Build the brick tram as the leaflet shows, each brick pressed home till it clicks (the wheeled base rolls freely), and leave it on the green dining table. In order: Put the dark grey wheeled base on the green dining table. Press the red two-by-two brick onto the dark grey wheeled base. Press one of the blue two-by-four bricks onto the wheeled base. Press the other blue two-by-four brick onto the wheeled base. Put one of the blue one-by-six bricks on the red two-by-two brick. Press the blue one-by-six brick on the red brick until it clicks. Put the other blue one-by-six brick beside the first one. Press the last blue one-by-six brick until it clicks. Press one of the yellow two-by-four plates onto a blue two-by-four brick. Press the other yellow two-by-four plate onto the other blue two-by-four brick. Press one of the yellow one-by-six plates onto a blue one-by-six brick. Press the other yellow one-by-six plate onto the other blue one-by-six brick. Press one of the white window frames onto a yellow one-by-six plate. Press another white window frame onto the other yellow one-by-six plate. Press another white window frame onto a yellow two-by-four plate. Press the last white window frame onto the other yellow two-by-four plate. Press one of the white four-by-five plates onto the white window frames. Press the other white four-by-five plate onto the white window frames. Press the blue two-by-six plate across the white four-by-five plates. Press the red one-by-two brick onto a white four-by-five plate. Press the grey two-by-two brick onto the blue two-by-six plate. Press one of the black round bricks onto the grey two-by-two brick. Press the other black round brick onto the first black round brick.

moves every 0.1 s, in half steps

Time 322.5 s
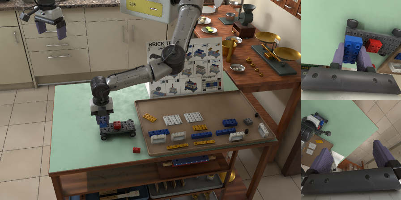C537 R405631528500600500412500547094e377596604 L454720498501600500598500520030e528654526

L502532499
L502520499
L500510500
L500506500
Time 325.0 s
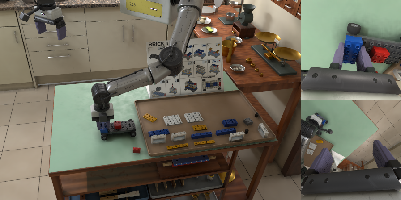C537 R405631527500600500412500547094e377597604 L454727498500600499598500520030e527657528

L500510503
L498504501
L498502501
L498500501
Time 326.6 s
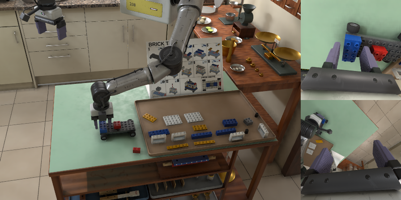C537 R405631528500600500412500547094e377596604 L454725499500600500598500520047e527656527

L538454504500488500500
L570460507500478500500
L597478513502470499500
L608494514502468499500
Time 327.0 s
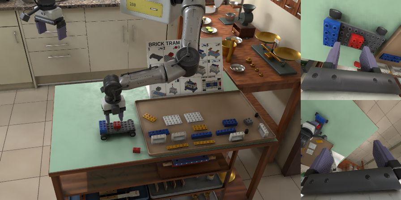C537 R406631528500600500412500547094e377596604 L470718500500600500593500537047e543654523

L611500515500468500500
L611502515501468502500e614494502
L611504515503468500500
L611504515502466499500
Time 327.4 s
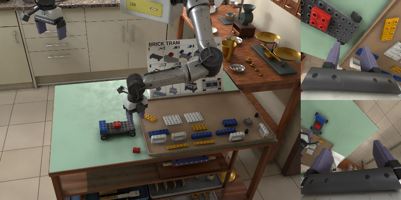C537 R405631528500600500412500547094e377596604 L493718503500600500582500557047e567653523

L609504516502466499500
L608502514500468500500
L608502514500468500500
L608502514500468500500
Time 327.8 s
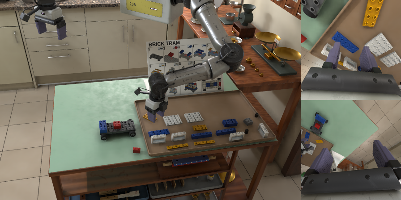C537 R405631528500600500412500547094e377596604 L516718506500600500565500576047e589651528

L608502514500468500500
L610502513502468499500
L610502513502468499500
L608502514500468500500
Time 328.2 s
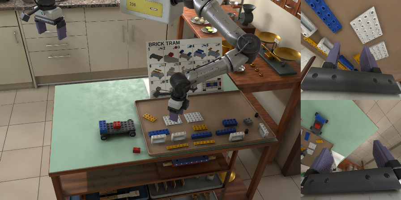C537 R405631528500600500412500547094e377596604 L539718509500600500546500589047e608643536

L609502516500468500500
L609502516500468500500
L608502514500468500500
L610502513500468500500
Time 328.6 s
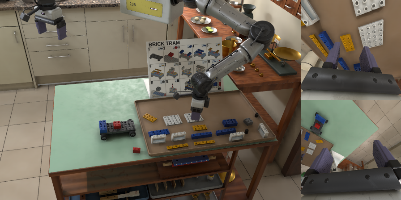C537 R405631528500600500412500547094e377596604 L563719512500600499523501597047e623633546

L610500513500468500500
L609500516502468499500
L608502514502468499500
L607502513500470500500
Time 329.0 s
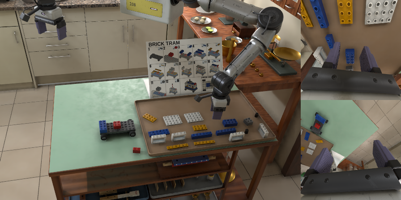C537 R405631528500600500412500547094e377596604 L586719515500600500500500600047e631620554

L600502513500472500500
L587504513500474500500
L562512509500480500500
L538516504500488500500
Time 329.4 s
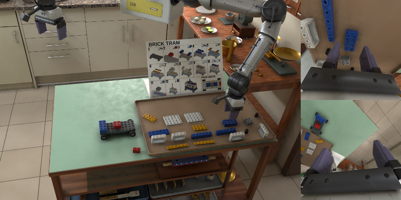C537 R406631528500600500412500547094e377596604 L602721517500600500483500599047e635612558

L517512502
L506504501
hold
L500500500
L500502500
L500514500
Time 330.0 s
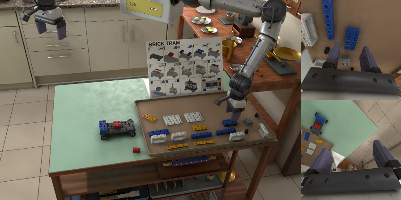C537 R405631528500600500412500547094e377596604 L603722518500600500482500598047e635612559

L500528500
L498536501
L498540501
L500536500
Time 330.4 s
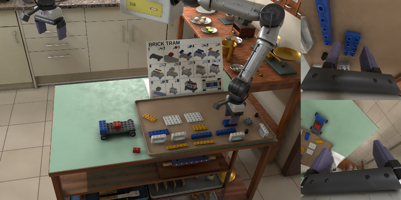C537 R405631528500600500412500547094e377596604 L603729518500600500482500598047e633617557

L500530500
L500520500
L500512500
hold
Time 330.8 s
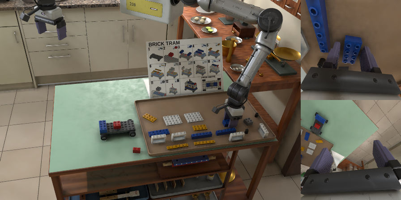C537 R405631528500600500412500547094e377596604 L603734518500600500482500598047e632621556

hold
L500500500
hold
L500500500500498500460
L500500500500498500460
L500500500500500500460
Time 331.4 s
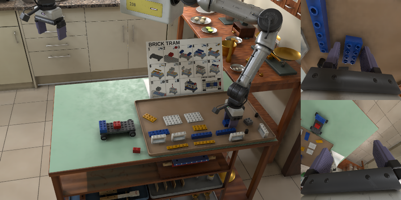C537 R405631528500600500412500547094e377596604 L603734518500600500481500598047e632621556

hold
L500500500500500500462
hold
L500498500
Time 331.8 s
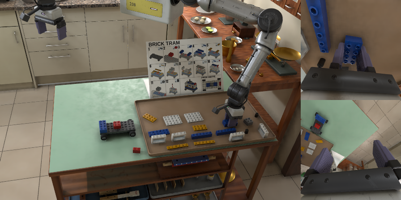C537 R405631528500600500412500547094e377596604 L603734518500600500481500598030e632621556

L493482500500504500500
L480466497500508500500
L452464493500518500500
L423472490500530500500
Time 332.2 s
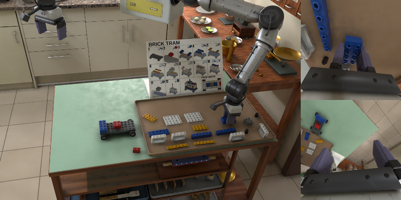C537 R406631528500600500412500547094e377596604 L599728517500600500488500599030e633619556

L403482490500536500500
L399486488500538500500
L399490488500538500500
L399490488501538502500e466540465
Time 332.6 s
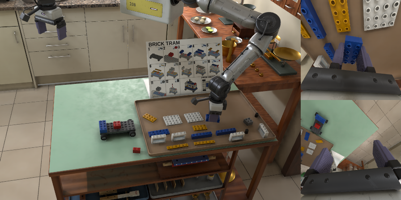C537 R406631528500600500412500547094e377596604 L578725515500600500516500599030e629626551

L397490489501538502500
L398490487498538501500
L400492490500538500500
L400490490500538500500
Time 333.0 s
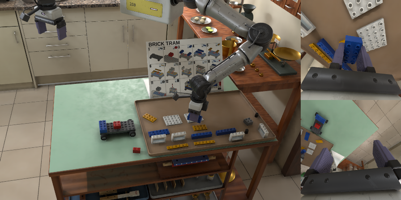C537 R406631528500600500412500547094e377596604 L556723512500600500543500590030e620635544

L399490488500536500500
L399490488500536500500
L399490488500538500500
L397490489498538501500
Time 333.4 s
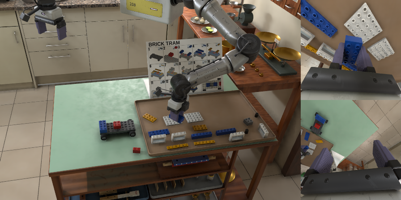C537 R405631528500600500412500547094e377596604 L535721510500600500566500575030e606644535

L399490488498538501500
L399490488500538500500
L399490488500538500500
L400490490498536501500
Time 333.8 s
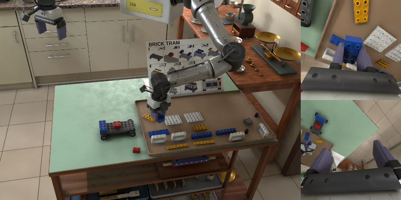C537 R405631528500600500412500547094e377596604 L513719508500600500584500554030e589650528

L400490490498536501500e410508470
L400492490500538500500
L404502489499536498500
L420516493500530500500
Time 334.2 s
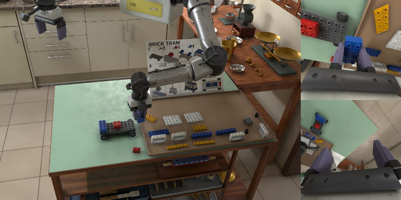C537 R405631528500600500412500547094e377596604 L492718505500600500596500529030e570652523

L450530497500520500500
L479536498
L496530498498502501500
L500518500
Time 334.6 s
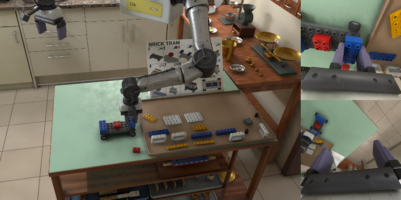C537 R405631528500600500412500547094e377596604 L485724505500600499598500520030e562656523

L500508500
L500504500
hold
hold
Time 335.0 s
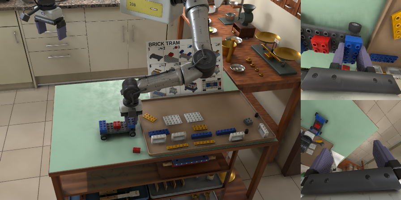C537 R405631528500600500412500547094e377596604 L485725505500600499598500520030e561656524

hold
L500502500
L502506499502500499500
L500506500
L500504500
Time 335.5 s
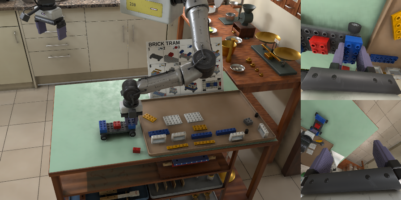C537 R405631528500600500412500547094e377596604 L485726505500600500598500520030e561657524

L500504500
L501504502
hold
hold
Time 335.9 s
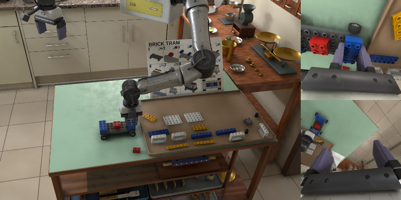C537 R405631528500600500412500547094e377596604 L485727505500600500598500520030e561657524

L502512503
L505518506
L506520508
L506524508
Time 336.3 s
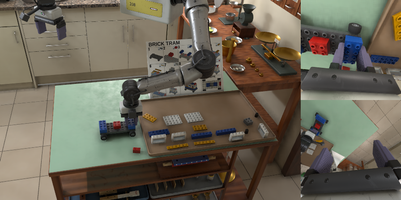C537 R405631528500600500412500547094e377596604 L485727505500600499598500520030e561657524

L507526510
L507526510
hold
hold
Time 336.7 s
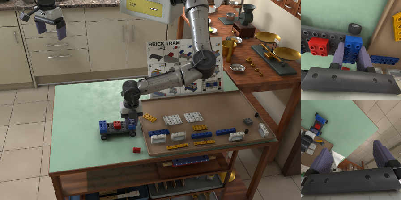C537 R405631528500600500412500547094e377596604 L485727505500600499598500520030e561657524

L502516506
L500508503
L498504501
L500502500
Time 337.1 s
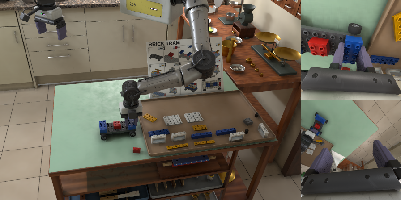C537 R405631528500600500412500547094e377597604 L485727505500600499598500520030e561657524

L500500500
hold
hold
hold
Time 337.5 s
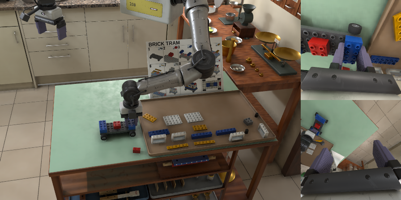C537 R405631528500600500412500547094e377596604 L485727505500600500598500520030e561657524

L500500500500500500511
hold
hold
hold
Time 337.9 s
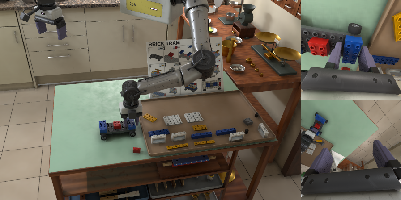C537 R405631528500600500412500547094e377596604 L485727505500600500598500520041e561657524

hold
hold
L502490499
L504470499
L516458498500490500500
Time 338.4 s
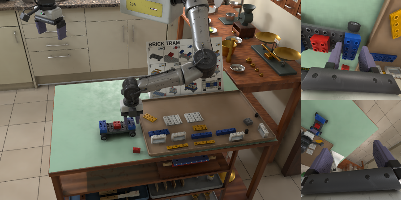C537 R405631528500600500412500547094e377596604 L486723505500600500598500521041e562656523

L536460495500476500500
L555472494500466500500
L564484492502462499500
L566494491502462499500
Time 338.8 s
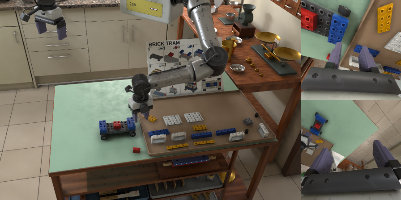C537 R406631528500600500412500547094e377596604 L497718503500600500590500544041e572653524

L566500491500462500500
L567502493500462500500
L567502493500464500500
L567502493500464500500
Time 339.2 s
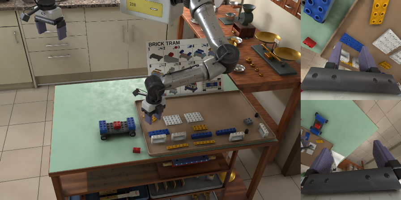C537 R405631528500600500412500547094e377596604 L511718501500600500574500567041e585651527

L566502491500462500500e554482515
L567502493500462500500
L567500490500462500500
L568502491500462500500
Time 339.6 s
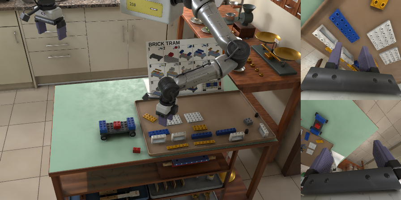C537 R405631528500600500412500547094e377596604 L526718499500600499552500585041e596648530

L567502493500462500500
L567502493500462500500
L566502491500462500500
L567502490500462500500
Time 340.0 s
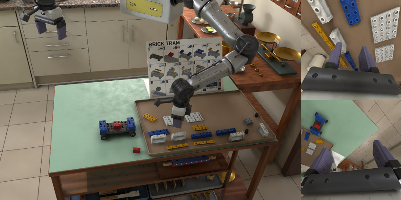C537 R405631528500600500412500547094e377596604 L540719498500600500526500596041e606644535

L568502491500464500500
L567502493500462500500
L567502493501462502500
L566502491502462499500
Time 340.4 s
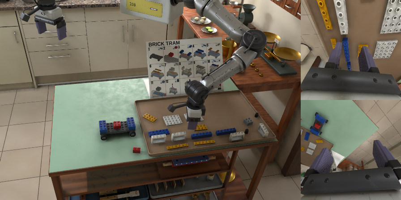C537 R405631528500600500412500547094e377596604 L554719496500600500499500600041e614640540

L566502491502462499500
L557508492500468500500
L544516495500476500500
L526516498500486500500
